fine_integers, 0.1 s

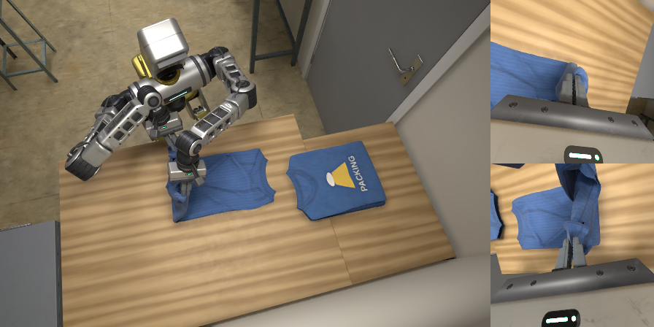R 314 -110 218, 43 1 -90, -25 -96 -14, 6. L 478 -158 216, 28 -35 -89, -33 -91 26, 3. Base. Camera 827 -176 1223, -30 22 -93, 53 85 3
31373,-11025,21770,-29574,4294,-6703,560,47847,-15845,21565,27518,-4092,4864,296,0,0,0

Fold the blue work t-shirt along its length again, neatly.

31138,-11652,21770,-29568,4648,-6727,314,47552,-16751,21625,27426,-4292,4869,338,-1,-3,151
